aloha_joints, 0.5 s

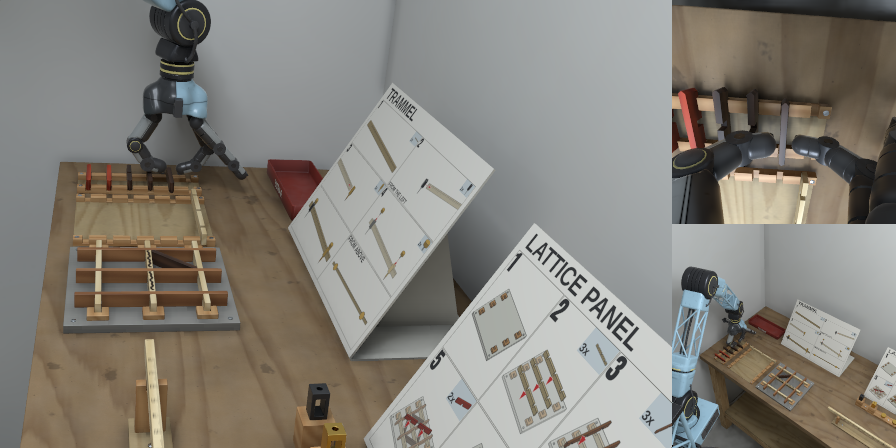R joints -3 36 3 109 -3 36 23, 680 54 19, -2 0 -100, 96 -27 -1, 16, tips 0 -21 157, 30 121 160, 0 19 160, -30 125 157. Torso joints 490. Camera 115 -1386 569, 51 78 -38, 86 -50 11
[-0.051, 0.623, 0.046, 1.907, -0.048, 0.628, 0.405, 0.11, 0.000, -0.021, 0.157, 0.030, 0.121, 0.160, 0.000, 0.019, 0.160, -0.030, 0.125, 0.157, 0.490]

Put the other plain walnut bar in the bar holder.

[0.075, 0.535, 0.080, 1.965, -0.072, 0.659, 0.198, 0.11, 0.000, -0.021, 0.158, 0.030, 0.125, 0.156, 0.000, 0.019, 0.160, -0.030, 0.125, 0.157, 0.490]
